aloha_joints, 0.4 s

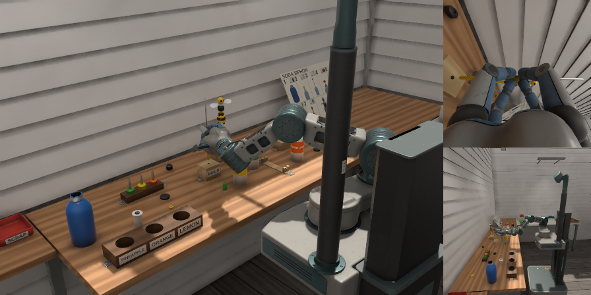R joints 96 -132 68 70 60 -26 85, 697 -24 193, 96 -27 -3, -17 -69 71, 13, tips 0 -16 157, 16 0 156, 0 16 156, -16 0 157. Torso joints 586. Base. Camera -640 901 859, 73 -54 -41, -61 -80 -3
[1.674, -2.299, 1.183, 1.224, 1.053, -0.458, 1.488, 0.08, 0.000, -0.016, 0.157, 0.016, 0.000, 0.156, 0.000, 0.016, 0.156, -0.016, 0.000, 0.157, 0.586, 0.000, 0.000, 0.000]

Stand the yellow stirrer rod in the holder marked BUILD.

[1.652, -2.285, 1.194, 1.230, 1.072, -0.459, 1.511, 0.00, 0.000, -0.013, 0.155, 0.015, -0.001, 0.156, -0.001, 0.015, 0.156, -0.012, -0.002, 0.155, 0.585, 0.000, 0.000, 0.000]
